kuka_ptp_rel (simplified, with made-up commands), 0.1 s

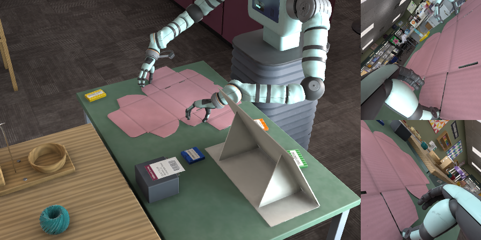R joints 35 34 -34 78 61 -41 3, 580 -162 821, 21 15 -97, 79 55 26, 50, tips 14 9 105, 18 71 105, 3 71 105. L joints 24 42 -34 96 55 -43 12, 511 178 820, 21 -15 -97, -79 56 -26, 48, tips 15 -9 104, 18 -70 106, 3 -70 105. Torso joints 290. Base. Camera 1259 1459 1901, -37 -71 -59, -88 47 0

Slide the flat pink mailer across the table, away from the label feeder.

R: PTP_REL {A1 -2.15, A2 1.17, A3 0.49, A4 3.10, A5 -1.01, A6 -0.39, A7 1.34}
R: GRIP(58.0)
R: SET_thumb({thumb_x -0.8, thumb_y -1.1, thumb_z -0.8})
L: PTP_REL {A1 -0.74, A2 -0.35, A3 0.19, A4 0.99, A5 -1.08, A6 -0.55, A7 0.85}
L: GRIP(53.7)
